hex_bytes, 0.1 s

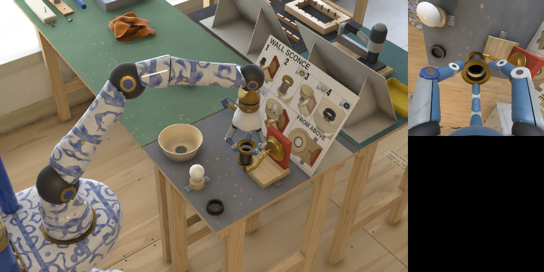R 124 1106 1134, 0 100 0, 96 0 30, 52, tips 0 -33 146, 29 17 146, -30 17 146. Base. Camera 1266, 0 69 73, 100 0 0

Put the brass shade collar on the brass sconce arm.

80A804819800800800BDA800800800800800800800800800800800800
